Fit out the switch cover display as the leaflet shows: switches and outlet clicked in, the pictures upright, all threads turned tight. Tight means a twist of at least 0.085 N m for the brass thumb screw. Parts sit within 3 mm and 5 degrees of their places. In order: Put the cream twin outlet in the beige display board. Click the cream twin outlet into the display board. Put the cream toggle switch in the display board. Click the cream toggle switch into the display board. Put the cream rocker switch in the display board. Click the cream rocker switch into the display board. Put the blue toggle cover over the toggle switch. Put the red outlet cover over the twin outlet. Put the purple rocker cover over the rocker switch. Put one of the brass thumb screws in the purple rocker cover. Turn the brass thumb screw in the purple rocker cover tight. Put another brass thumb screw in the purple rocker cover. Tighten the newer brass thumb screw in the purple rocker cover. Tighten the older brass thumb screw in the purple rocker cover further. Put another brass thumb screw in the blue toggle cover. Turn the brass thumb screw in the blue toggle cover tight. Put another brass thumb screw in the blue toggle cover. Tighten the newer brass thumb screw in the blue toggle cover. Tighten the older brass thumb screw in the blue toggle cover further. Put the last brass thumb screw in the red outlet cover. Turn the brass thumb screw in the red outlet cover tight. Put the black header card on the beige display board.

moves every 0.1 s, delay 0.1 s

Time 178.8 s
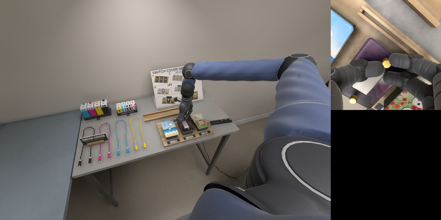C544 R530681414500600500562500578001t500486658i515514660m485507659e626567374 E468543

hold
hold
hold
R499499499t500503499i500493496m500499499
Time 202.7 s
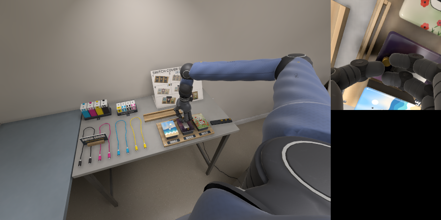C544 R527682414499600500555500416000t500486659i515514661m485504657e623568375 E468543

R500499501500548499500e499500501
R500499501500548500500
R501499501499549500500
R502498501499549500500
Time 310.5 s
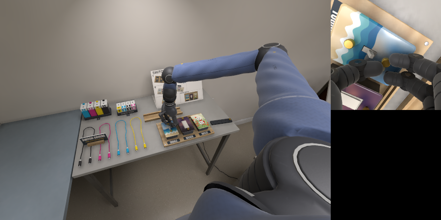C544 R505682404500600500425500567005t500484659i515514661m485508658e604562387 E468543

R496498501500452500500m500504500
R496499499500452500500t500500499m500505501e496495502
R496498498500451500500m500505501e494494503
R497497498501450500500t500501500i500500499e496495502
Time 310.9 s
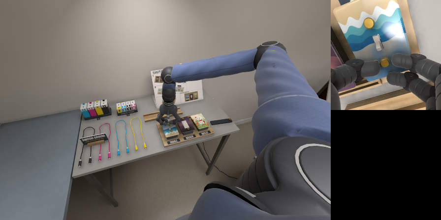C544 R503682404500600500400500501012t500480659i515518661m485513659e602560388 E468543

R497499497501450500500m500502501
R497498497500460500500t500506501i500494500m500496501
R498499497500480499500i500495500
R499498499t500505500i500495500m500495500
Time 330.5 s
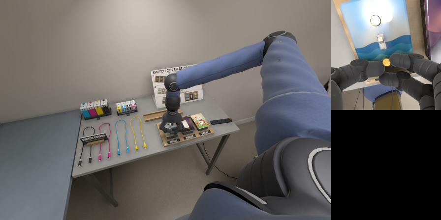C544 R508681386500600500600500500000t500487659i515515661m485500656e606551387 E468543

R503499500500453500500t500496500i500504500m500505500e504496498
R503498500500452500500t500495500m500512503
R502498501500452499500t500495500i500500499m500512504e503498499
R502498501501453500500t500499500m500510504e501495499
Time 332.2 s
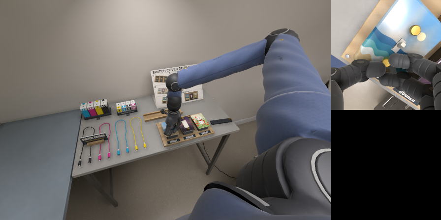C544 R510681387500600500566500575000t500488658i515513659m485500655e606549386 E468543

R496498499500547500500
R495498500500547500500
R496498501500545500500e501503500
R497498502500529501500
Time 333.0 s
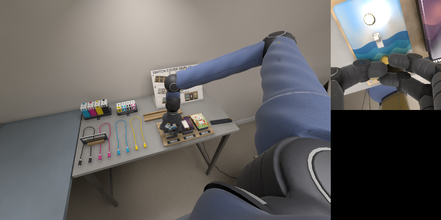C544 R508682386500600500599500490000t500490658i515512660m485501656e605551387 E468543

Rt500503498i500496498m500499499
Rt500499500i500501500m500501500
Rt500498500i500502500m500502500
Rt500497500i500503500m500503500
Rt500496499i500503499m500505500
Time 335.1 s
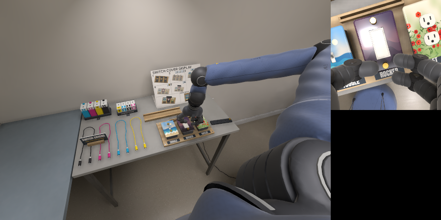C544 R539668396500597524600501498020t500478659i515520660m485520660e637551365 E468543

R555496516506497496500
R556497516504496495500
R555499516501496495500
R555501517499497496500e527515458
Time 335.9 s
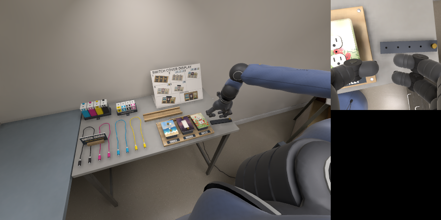C544 R587670412505597525599492509020t500478659i515520660m485520660e666563329 E468543

R548516516490496501500
R545516514490497502500
R540515512490498502500
R531513510492498501500
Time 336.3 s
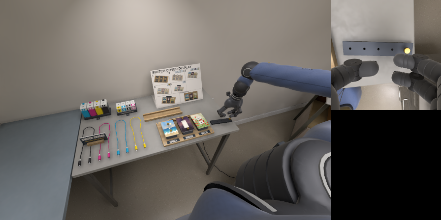C544 R607677418502600509599497515020t500478659i515520660m485520660e668563326 E468543

R522511507495498501500
R514512504497499500500
R510514502498500500500
R505508501499500500500
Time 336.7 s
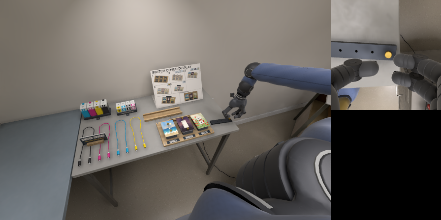C544 R616684421500600501598500517020t500478659i515520660m485520660e665562330 E468543

R501502499
hold
hold
R499505498
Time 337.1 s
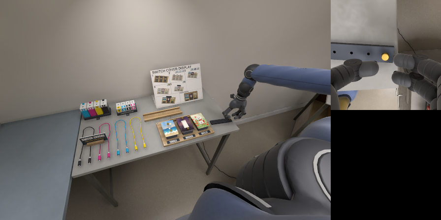C544 R617686421500600500598500517020t500478659i515520660m485520660e665562331 E468543

R498513498
R498514498
R499511498
R500505498
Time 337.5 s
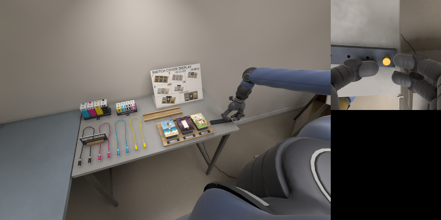C544 R617691421500600500598500517020t500478659i515520660m485520660e664561333 E468543

R500500498500500500500
hold
hold
Rt500506500i500495500m500496500
Rm500495500
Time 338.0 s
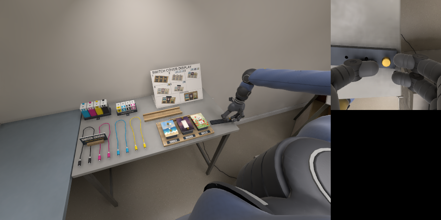C544 R617692421500600500598500517020t500478659i515520660m485520660e663561333 E468543

Rt500506500i500495500m500495500
Rt500504500i500495500m500495500
Rt500503500i500495500m500495500
Rt500498500i500498500m500495500
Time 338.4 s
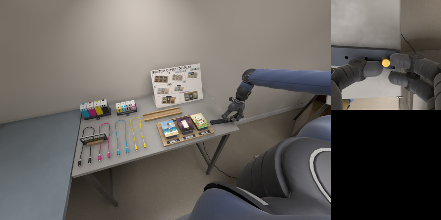C544 R617692421500600500598500517007t500484659i515515661m485514660e663561333 E468543

Ri500500499m500495500
Rm500495500
Rt500502499i500498499m500500499
Rt500504498i500496499m500500499
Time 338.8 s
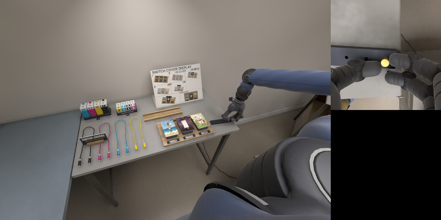C544 R617692421500600500598500517006t500482659i515514660m485509660e663561333 E468543

Rt500505498i500495499m500500499
hold
Ri500496498
Ri500495498m500499500
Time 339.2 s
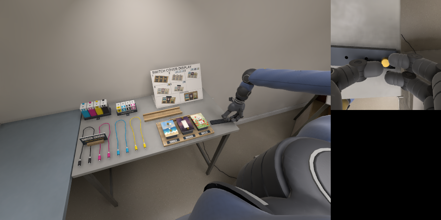C544 R617692421500600500598500517003t500485658i515513661m485509659e663561333 E468543

hold
R499497499t500503499
R499493499
R499488499
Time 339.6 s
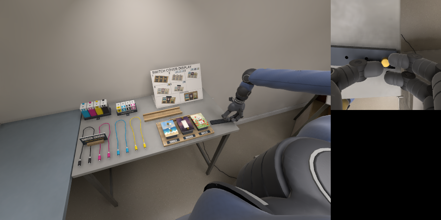C544 R617692421500600500598500517003t500485658i515513661m485508659e663561333 E468543

R498480498501500499500
R496474497502500499500
R489474496504499499500
R482475494506498497500
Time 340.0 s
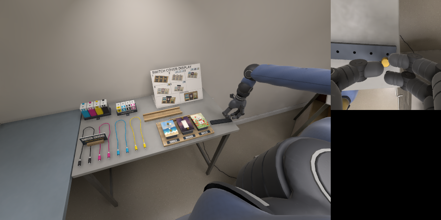C544 R615683421501600502598499518003t500485658i515513661m485508659e665561330 E468543

R474472493509498496500
R467470491511497496500e505504490
R460471490511495496500e502504496
R454476489509492496500
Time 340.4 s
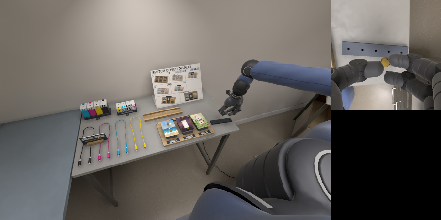C544 R604672418506598517597490521003t500485658i515513661m485508659e668562326 E468543

R449486488504489497500
R446494488500487499500
R447500490495485500500
R451503491491483500500
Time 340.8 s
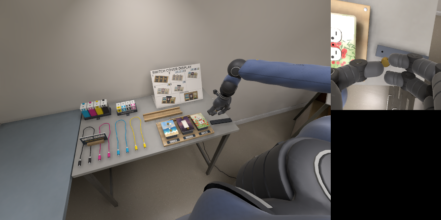C544 R582667414506597523592485537003t500485658i515513661m485508659e664560334 E468543

R458504492488483500500
R466504493488484501500
R476505495489487502500
R483505496492491501500i500494497e485495518
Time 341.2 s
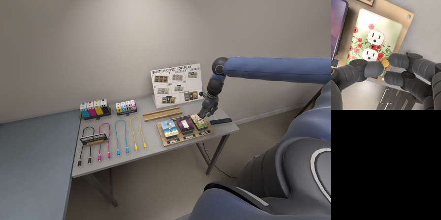C544 R565670411502600508580494560002t500485658i515513661m485508659e653557349 E468543

R488508497495494501500e488496513
R491511497496495501500e491498510
R496508498e496501505
Re499501500
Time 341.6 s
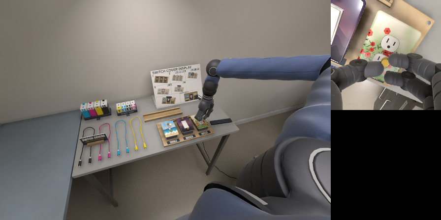C544 R561675410501600500575499567002t500485658i515513661m485508659e647556356 E468543

hold
hold
hold
hold
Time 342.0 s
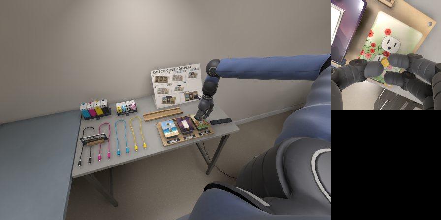C544 R560675410500600500574500567002t500485658i515513661m485508659e647556356 E468543

R499503499
R500507499
R500508499
R500506499
R500504499
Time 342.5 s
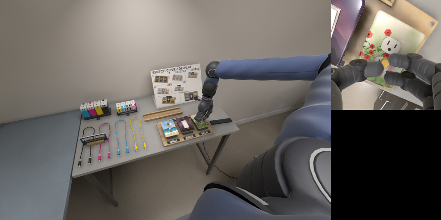C544 R560677410501600500574500567002t500485658i515513661m485508659e646556357 E468543

R500503498t500502499i500494496
R500503498
R500502499
R500501499
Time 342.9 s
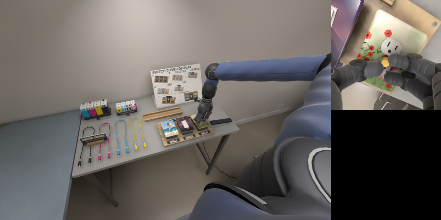C544 R560680410501600500574500567003t500485658i515512660m485508659e646557357 E468543

R499500498
R499500498
hold
R500499499
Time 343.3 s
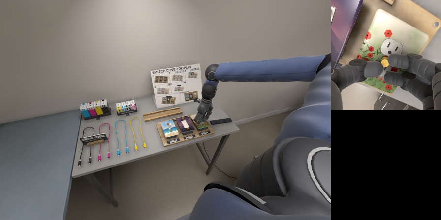C544 R560681410501600500574500567003t500485658i515512660m485508659e645557357 E468543

hold
R499499498
hold
hold
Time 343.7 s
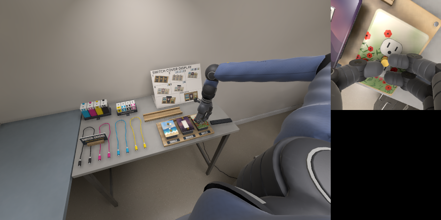C544 R560681410501600500574500567003t500485658i515512660m485508659e645557357 E468543

R500500499t500503499m500499499
R500500498500502501500t500504499i500493497m500498499
R499500498500512501500
R498499497500524500500i500493496
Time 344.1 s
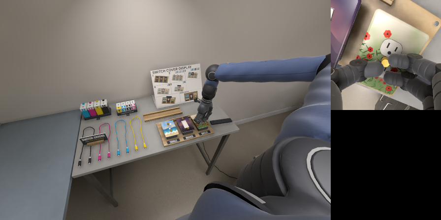C544 R560682410500600500577500564001t500486658i515512660m485507658e646557357 E468543

R497499497500535500500
R496499497500542500500
R496499497500546500500e498498504
R496499498500547500500e497498504
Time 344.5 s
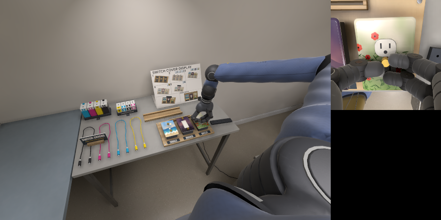C544 R559682410500600500599500515001t500486658i515512660m485506658e646558357 E468543

R496499499500546500500e498500503
R497499499500546500500e498502503
R497499500499547500500
R497499501499547500500
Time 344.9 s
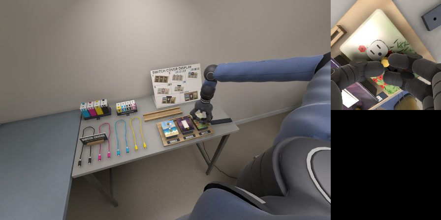C544 R558681410500600500590500456001t500486658i515512660m485506658e645557358 E468543

R497499501500547500500
R498499501500548500500e498500503
R499499502500549500500
R499499502500549500500
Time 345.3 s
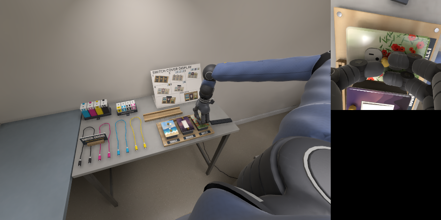C544 R557682411500600500530500405001t500486658i515512659m485506658e643557359 E468543

R500499502500548500500
R501499502500548501500e499500502
R501499502500548501500
R502499501500549500500
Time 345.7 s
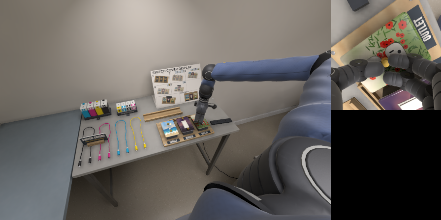C544 R557682413500600500459500409001t500486658i515512659m485506658e643558360 E468543

R503499501499549500500
R503499501499548500500
R503499500500548500500
R504499499500548500500e503499498
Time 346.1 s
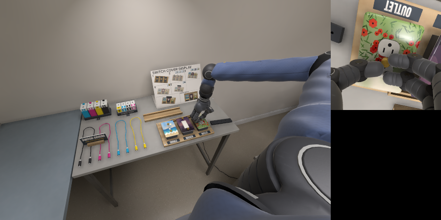C544 R558682414500600500409500459001t500486658i515512659m485506658e643559360 E468543

R504499498500548501500e504499497
R503498498500549500500e503500497
R503498497500549500500
R503499497500548500500
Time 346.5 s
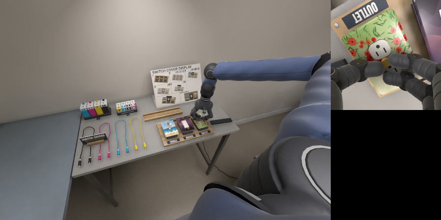C544 R559681414500600500405500531001t500486658i515513660m485506658e644558359 E468543

R503499496500548500500
R503499495500548500500
R502498495500548501500e504500497
R501498495500547501500e503499497
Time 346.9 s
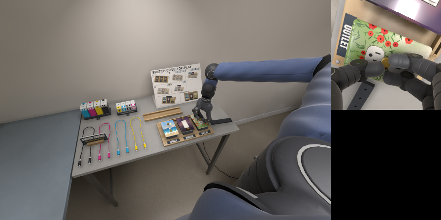C544 R561681413500600500449500586001t500486658i515513660m485506658e645559358 E468543

R501498495500546500500e502500498
R500499495500540500500e501501499
R500499496500532500500
R500498497500519500500
